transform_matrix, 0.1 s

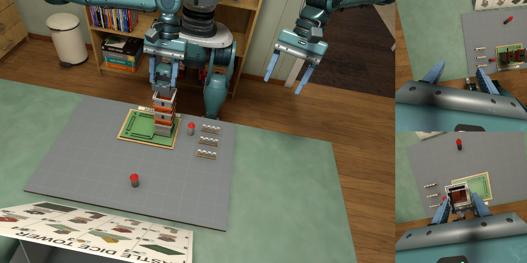R 415 -34 1031, 35 0 -94, 0 -100 -1, 51. L 427 288 1109, 36 -12 -92, -34 -94 -1, 74. Base. Camera 982 109 1520, -64 -2 -77, -16 98 10
right matrix: 0.935 -0.004 0.353 0.415 -0.006 -1.000 0.003 -0.034 0.353 -0.005 -0.935 1.031; gripper: 0.051
left matrix: 0.867 -0.343 0.360 0.427 -0.320 -0.939 -0.125 0.288 0.381 -0.007 -0.924 1.109; gripper: 0.074
base: 0.000 0.000 0.000

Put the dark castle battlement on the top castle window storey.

right matrix: 0.935 -0.004 0.353 0.417 -0.006 -1.000 0.003 -0.032 0.353 -0.005 -0.935 1.030; gripper: 0.045
left matrix: 0.868 -0.343 0.360 0.427 -0.319 -0.939 -0.125 0.288 0.381 -0.007 -0.924 1.109
